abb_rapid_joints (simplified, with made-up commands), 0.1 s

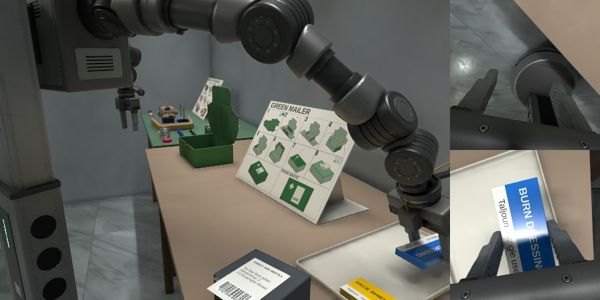R joints 53 81 -123 47 2 26 -63, 308 -867 844, 38 -16 -91, -38 -92 0, 57. L joints 89 38 -114 131 -72 -17 1, 373 248 932, 1 0 -100, 0 -100 0, 70. Torso joints 827. Base. Camera -381 -977 1200, 71 66 -26, 67 -74 -2
T_ROB_R: MoveAbsJ [53.5,80.8,-123.5,46.9,1.5,26.1,-63.4], v10, fine, tool0;
T_ROB_R: g_MoveTo 57.2;
T_ROB_L: MoveAbsJ [89.0,37.6,-113.7,131.1,-71.7,-16.9,0.9], v10, fine, tool0;
T_ROB_L: g_MoveTo 69.6;
Set_torso [826.7];
Set_base [0.0,0.0,0.0];

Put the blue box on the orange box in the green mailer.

T_ROB_R: MoveAbsJ [70.3,89.5,-121.9,58.6,-17.2,21.3,-78.7], v800, fine, tool0;
T_ROB_R: g_MoveTo 55.3;
T_ROB_L: MoveAbsJ [89.0,37.6,-113.7,131.2,-71.8,-16.8,1.0], v10, fine, tool0;
